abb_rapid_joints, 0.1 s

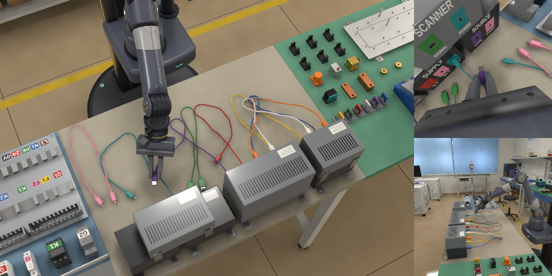R joints 17 35 82 -22 26 32, 633 -212 74, 54 -33 -77, -53 -85 -1, 15. Torso joints 356. Base. Camera 1267 -398 1503, -42 24 -88, 46 89 2
MoveAbsJ [16.9,35.2,81.7,-21.7,25.9,31.6], vmax, fine, tool0;
g_MoveTo 14.8;
Set_torso [355.6];
Set_base [0.0,0.0,0.0];

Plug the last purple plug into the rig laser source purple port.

MoveAbsJ [21.7,36.6,79.7,-2.3,24.2,3.7], vmax, fine, tool0;
g_MoveTo 0.0;
Set_base [0.1,0.0,0.0];
